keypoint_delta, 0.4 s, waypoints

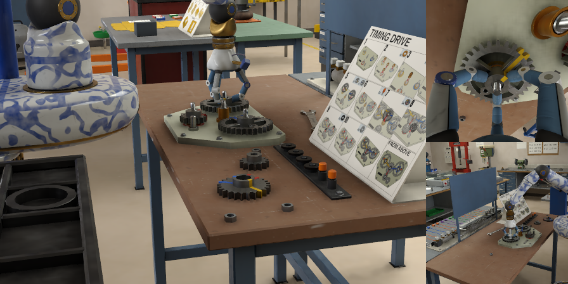R 21 410 1793, 0 100 -1, -99 0 -14, 36, tips 0 -25 132, 22 14 133, -22 13 132. Base. Camera 452, -1 28 96, 100 3 0

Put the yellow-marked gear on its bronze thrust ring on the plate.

R499502499486500499512500503t500499500i500500501m500500501 B500500500
